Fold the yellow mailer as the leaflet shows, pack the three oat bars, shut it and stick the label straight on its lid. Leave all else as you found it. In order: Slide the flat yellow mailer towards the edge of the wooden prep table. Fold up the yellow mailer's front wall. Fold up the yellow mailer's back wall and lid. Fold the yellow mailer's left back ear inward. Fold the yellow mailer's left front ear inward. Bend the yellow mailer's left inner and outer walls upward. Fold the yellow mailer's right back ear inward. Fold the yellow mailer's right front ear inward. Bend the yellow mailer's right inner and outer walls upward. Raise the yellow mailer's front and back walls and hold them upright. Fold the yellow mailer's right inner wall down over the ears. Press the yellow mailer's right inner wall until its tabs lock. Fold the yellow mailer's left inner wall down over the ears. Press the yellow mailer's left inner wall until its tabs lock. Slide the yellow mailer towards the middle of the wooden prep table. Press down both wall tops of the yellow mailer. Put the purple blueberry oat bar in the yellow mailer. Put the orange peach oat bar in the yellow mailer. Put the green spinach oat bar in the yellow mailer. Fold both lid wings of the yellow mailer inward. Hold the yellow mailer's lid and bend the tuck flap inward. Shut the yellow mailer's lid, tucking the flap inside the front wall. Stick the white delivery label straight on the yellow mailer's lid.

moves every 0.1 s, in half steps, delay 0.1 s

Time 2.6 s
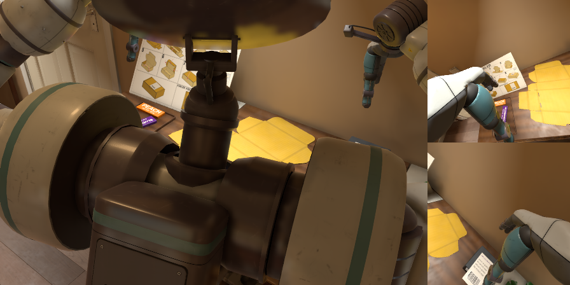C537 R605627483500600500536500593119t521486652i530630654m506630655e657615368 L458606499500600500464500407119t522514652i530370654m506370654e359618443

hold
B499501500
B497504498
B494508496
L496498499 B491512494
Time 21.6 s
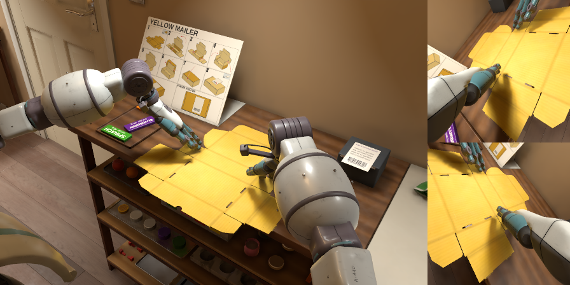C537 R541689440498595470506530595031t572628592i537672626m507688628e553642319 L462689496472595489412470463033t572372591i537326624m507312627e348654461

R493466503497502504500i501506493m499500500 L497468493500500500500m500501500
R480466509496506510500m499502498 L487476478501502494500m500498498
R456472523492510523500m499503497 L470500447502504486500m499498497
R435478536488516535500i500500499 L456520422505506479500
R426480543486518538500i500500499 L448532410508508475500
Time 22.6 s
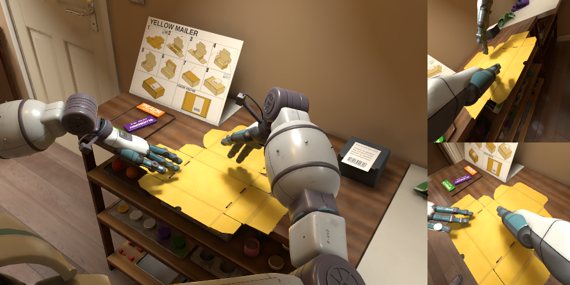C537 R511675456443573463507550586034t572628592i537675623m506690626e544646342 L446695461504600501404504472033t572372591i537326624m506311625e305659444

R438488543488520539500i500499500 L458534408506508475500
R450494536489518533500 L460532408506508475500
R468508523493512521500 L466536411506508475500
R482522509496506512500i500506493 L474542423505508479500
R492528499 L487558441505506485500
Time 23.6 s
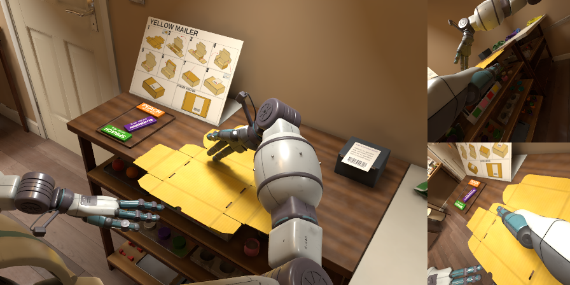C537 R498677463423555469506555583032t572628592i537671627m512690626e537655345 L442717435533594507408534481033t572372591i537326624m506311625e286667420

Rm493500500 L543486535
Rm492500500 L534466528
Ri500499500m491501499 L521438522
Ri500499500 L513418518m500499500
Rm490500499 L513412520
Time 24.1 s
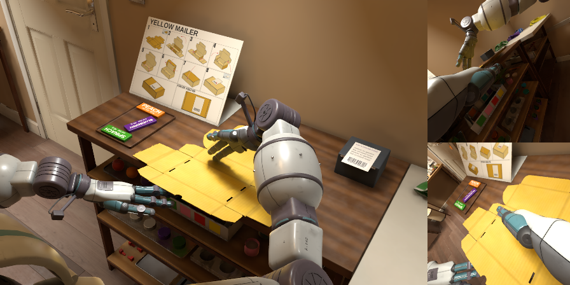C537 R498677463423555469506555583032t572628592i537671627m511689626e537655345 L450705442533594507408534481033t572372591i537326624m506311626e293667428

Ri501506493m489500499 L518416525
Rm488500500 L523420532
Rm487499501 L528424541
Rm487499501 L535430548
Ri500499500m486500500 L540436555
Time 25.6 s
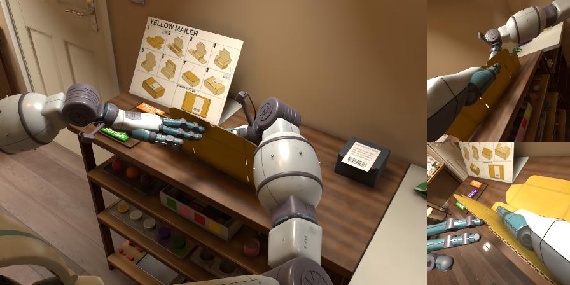C537 R498677463423556469505554584033t572628592i537672627m506692622e537655345 L466673464533594507408534481034t572372591i537326624m506309623e313660447

Rm489495505 L450552431m498496495e436504459
Rm489494506 L450564431m499498498
Ri500499500 L455574438m500499499
Rm489493507 L462586445m501500500
Rm489493507 L465592454m502504505
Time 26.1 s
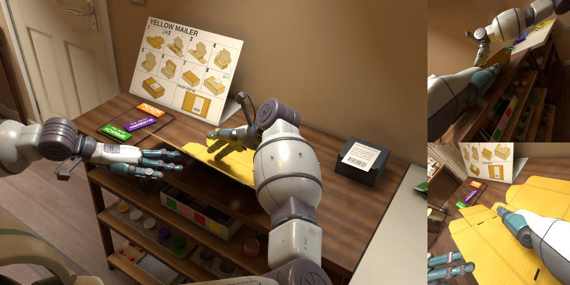C537 R498677463423556469505553584033t572628592i537671627m506692623e537655345 L453691447534594507408534481036t572372591i537326624m504306619e297663435

R500512498i501506493m489493507 L467596464m502505506
R500508500m490492508 L463600476
R500498502 L462596486
R500480502m490492508 L469576491
R492466497i500499500m492493507e508476513 L479552495
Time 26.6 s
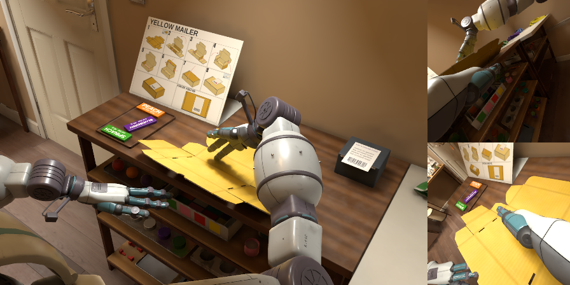C537 R498675464423555468505555583032t572628592i537675623m499686629e537654346 L444715441534594507408534481034t572372591i537326624m506310625e288666424

R477464482m499498502 L490524496
R463470468m508504496
R454478460i501506493m509506494
R454484458m507505495
R458494461
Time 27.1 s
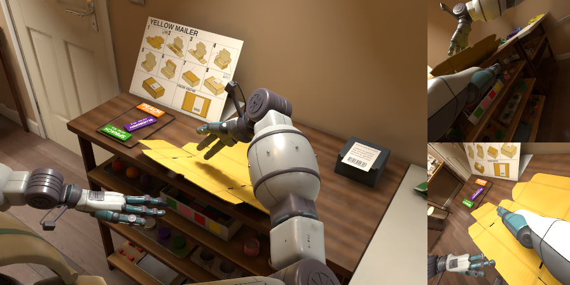C537 R488667456422553466505558581033t572628592i537674624m505689626e539654341 L443718440533594507408534481033t572372591i537326624m506310625e287666423

R465502468i500499500m502501499
R474518473i500500499
R481530481i500499500
R488536486i500506493
R492534489
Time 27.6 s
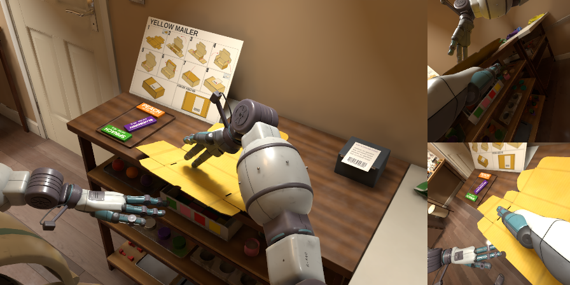C537 R481672449422553466504558581032t572628592i537671627m507690625e539658336 L443718440533594507408534481033t572372591i537326624m506310625e287666423

R496528489
R497522491i500499500
Ri501500500
R498510498i500499500m497500501 L500502500
Ri501505493
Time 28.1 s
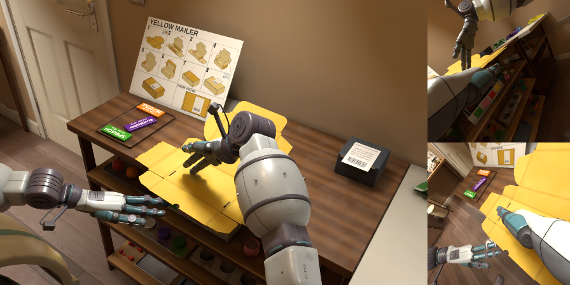C537 R481676448422554467505557582033t572628592i537673626m510690625e539660333 L443718440533594507408534481033t572372591i537326624m506310625e287666423

Rm495499501
Rm494497503
hold
R496512497m493500499 L498488512500504500500
R495522491i500499500 L494470527500508502500
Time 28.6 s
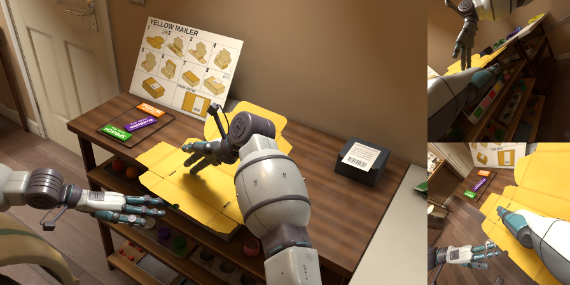C537 R481677448423555468505556583033t572628592i537674624m509690626e539661332 L443717441533594507408534482033t572372591i538326624m506311626e287665424

R494528489i500503495m492500499 L494446527496504512500
R494532489 L498428514495496521500m498499499
R495528491m490498503 L509418508494492527500
R497524495m489497503 L516418513494490527500m497496496
Ri500499500m485496505 L525424522491490529500m497495494
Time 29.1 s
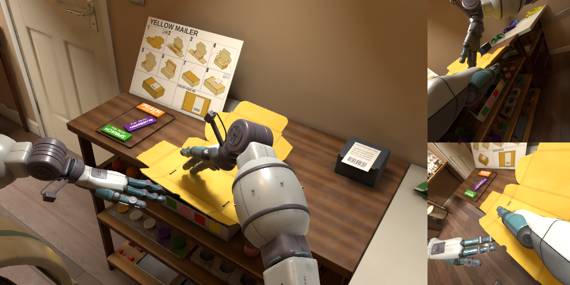C537 R480679446423557471506552585036t572628592i537674624m514694619e539663329 L442700444515599504403515479031t572372591i538326624m507314630e294658436

Ri501503495m483495506 L532432527491490529500m497494493
R500520500m486493509 L538440530491488529500m497494493
Ri501506493m485491512 L543446535491488531500m496492491e618502562
Rm484489513 L547454536491488531500m495492490e620496558
R498518498i500499500m483491511 L547462538491488529500m494491489
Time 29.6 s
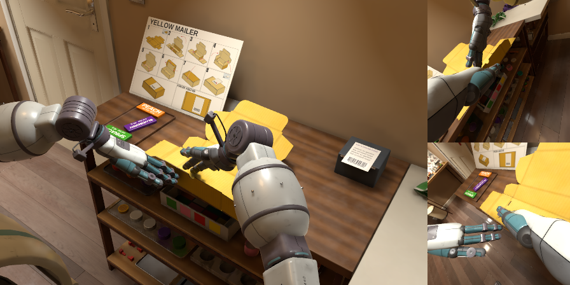C537 R480679446424558471506551586036t572628592i537675623m513695619e539663329 L449686450486599495405485471032t572372591i538326624m508314630e322659452

Ri500499500m482487514 L536474530495490519500m494491489
Ri500501498m482487514 L521488518498494510500m494492490
Ri501502497m481486514 L510498512m491489487
Ri502503496m480487514 Lm491487485
Ri503503496m480485515 L501492508m490487485
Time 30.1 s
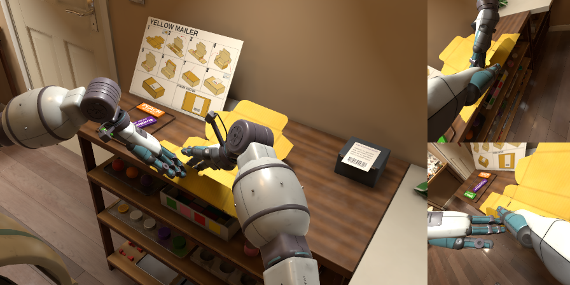C537 R481679447424558472507551586037t572628592i535677621m513693621e539663329 L453682453478597493408477469032t572372591i538326624m510313629e332658456

Ri504502496m479484515 L493480507m489489486
Rm478483516 L481466515500498498500
Ri502502496m478483516 L470464522501502496500m494495492
Ri500503495m477482516 L463474543502510490500m501500500
Ri499502497m477481516 L459488568503520482500m505504506
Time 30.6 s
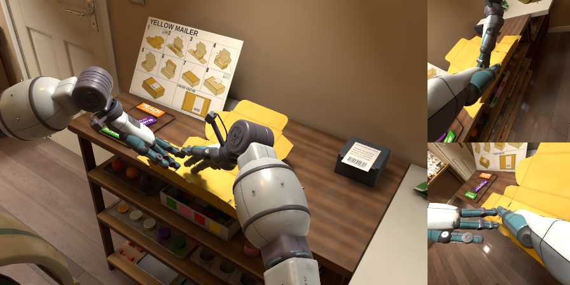C537 R481679447424558472506549587035t572628592i539676621m509692623e539663328 L447675458481598494406480472037t572372591i538326624m500303616e325654456

Rm477481515 L460500587504524478500m506504506
Rm477481515 L465504594504526478500m504503504
R497518495i500504495 L473512595502526478500
R498512498i500504495m479482514 L480518598501526480500m501499499
R501502504m480482514 L488524601501526482500
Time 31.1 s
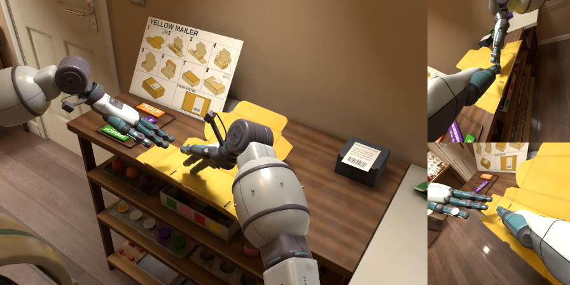C537 R480678447424559472506549587033t572628592i538676621m504687628e539662329 L439676482500600499400500496034t572372591i538326624m506310626e309649452

R503492509m482485512 L494528602501526482500
R501496506486500500500m484489508 L500534603501524484500
R496510501498498489500m489491506e507488505 L501534604500524486500
R493522495509498481500m493498501 L508536599500524486500
R493530491518498475500m497494505 L517538596500522486500
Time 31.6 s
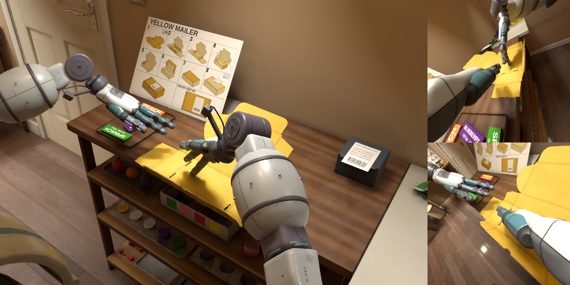C537 R480677448429565473508545589027t572628592i537677621m493674639e540660330 L440684510515599496403516520035t572372591i538326624m506308624e319654454

R493536491521500471500m498505495 L530542590502516488500
R493538495519500469500m500507494 L539544585506514489500
R492540499518502466500m501510491 L550546581508510489500
R489538502516504464500m503508493 L559546576508506489500
R488538502516504462500m504503497 L565544571508504489500
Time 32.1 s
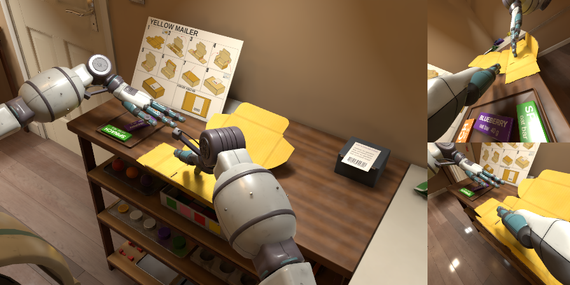C537 R479688448453588489520522596031t572628592i537677621m495682633e541662324 L451696532527596495409528532035t572372591i538326624m506308623e346657459

R491538503517504460500m505504496 L565540571510504489500
R493534503516502466500m501504495 L559534562509504491500
R495530503512502476500m502505495 L551526551509502495500
R497526504509502479500m507505496 L544520542507502495500
R500524502506502487500m508503498e496506497 L528510527
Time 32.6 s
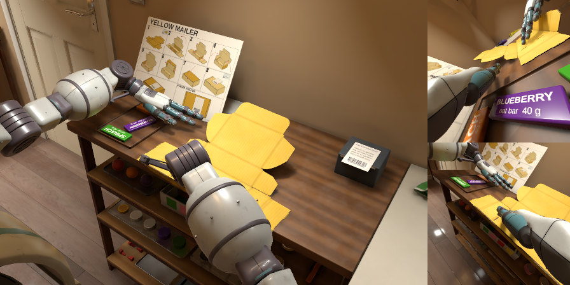C537 R479697450479598502526504596034t572628592i537677621m500689626e539665323 L467704547537593498414535537035t572372591i538326624m506308623e377647464

R498526500503500494500 L513504510504500501500
R500518500m502501499
Rm501499500
R500506500498500500500
R500506500i500503497m500498503 L500502502
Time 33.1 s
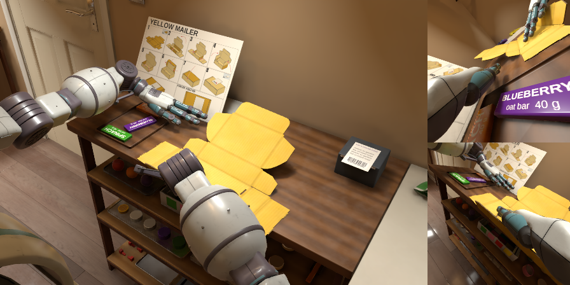C537 R479700450483598505527500596036t572628592i537677621m507692622e538666322 L468704549537593500414534537035t572372591i538326624m506308623e380644464

Rm500497504
Ri500503496m499496505
Ri500499501m499497504 L502500498
R500510498i500498502m499495506 L515508494503502509500
R500520498 L531518487507502519500
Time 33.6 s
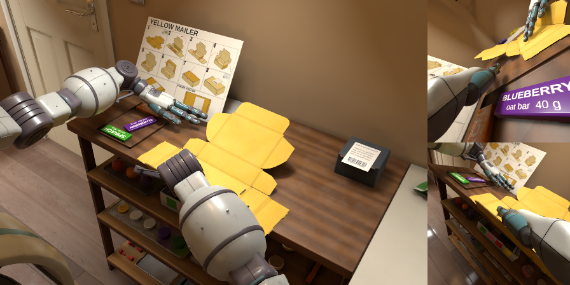C537 R479700450483598505527500596037t572628592i537678619m507693622e538666322 L469705548534594501413532538035t572372591i538326624m506308623e381644464

R500524498m499495505 L549518473507502519500
R500524498m499494507 L557514461504502515500e508516491
R500520500m498491510 L564510454503502509500e502522490
Rt499501500m498491510 L567512448i501498497e498528486
R500516502m497490511 L570512444i501498497
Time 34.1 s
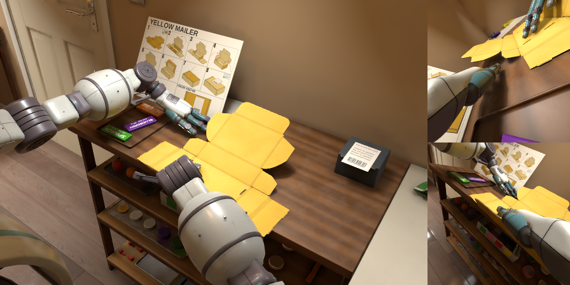C537 R479702450484598508527496596037t572628592i537677619m507695619e538668320 L483707538525597504411521540036t572372591i536323620m506308623e383649462

Rt500501500m497487514 L570510442
Rt501500500m497487515 L570510442i502499497
Rt499500500m497486516 L565506446500502500500i503499497
Rt498501500m497485516 L546498455499508496500i503500497
Rt501500500m497486516 L520486465497514491500
